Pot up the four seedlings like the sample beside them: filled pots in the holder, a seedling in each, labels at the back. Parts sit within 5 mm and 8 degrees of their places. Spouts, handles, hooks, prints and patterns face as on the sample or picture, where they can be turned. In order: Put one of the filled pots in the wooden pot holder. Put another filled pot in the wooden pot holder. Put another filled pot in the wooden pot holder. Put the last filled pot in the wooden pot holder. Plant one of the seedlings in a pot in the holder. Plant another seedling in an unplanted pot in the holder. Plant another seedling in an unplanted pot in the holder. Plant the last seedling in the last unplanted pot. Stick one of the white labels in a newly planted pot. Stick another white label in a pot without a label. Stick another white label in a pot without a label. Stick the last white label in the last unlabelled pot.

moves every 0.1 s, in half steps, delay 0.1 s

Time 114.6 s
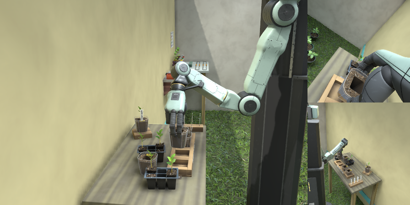C516 R526619541500600501479501402069t519513649i531600650m508600650r486552568e606596574

R503566486498488500500
R500540498
R500516500
hold
hold
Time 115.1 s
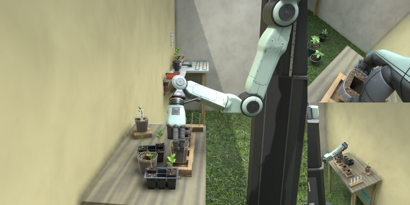C516 R526629539500600500484500401069t519513649i531600650m508600650r486552568e608597574

hold
R502512502
R504526504
R504534502
R502534500
R502530500
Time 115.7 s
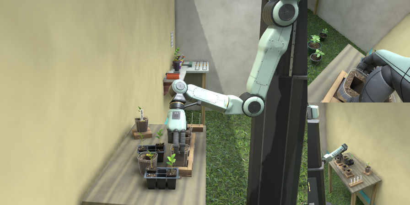C516 R527636539500600500484500401069t519513649i531600650m508600650r486552568e610598574

R500522500
R500512500
hold
hold
Rt500507500i500497500m500497500
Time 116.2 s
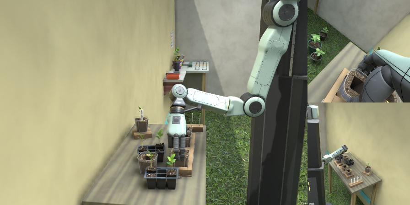C516 R527639539500600500484500401069t519513649i531600650m508600650r486552568e611598574

Rt500502500i500499500m500499500
Rt500499500i500501500m500501500
hold
Rt500499500i500501500m500501500
Rt500499500i500501500m500501500
Rt500497500i500503500m500503500
Rt500493500i500506500m500506500r500499503
Rt500491500i500509500m500509500r500498507
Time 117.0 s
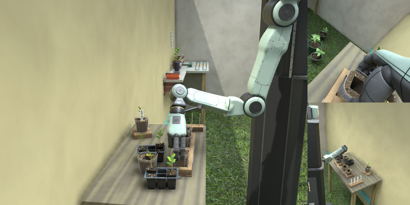C516 R527639539500600500484500401078t519508649i531605650m508605650r486551568e611598574

Rt500489500i500511500m500511500r500497508
Rt500491500r500498507
Rr500499505
R500498500
R500484500r500500502
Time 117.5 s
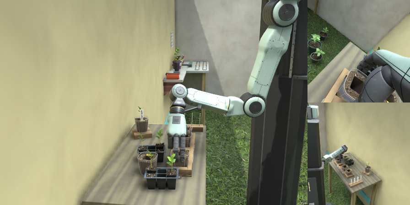C516 R527639539500600500484500401101t519496649i531616650m508616650r486548578e611598574

R498466500500502500500
R490446499500518500500
R482438498500538500500
R474452498500556500500
R468474495500568498500
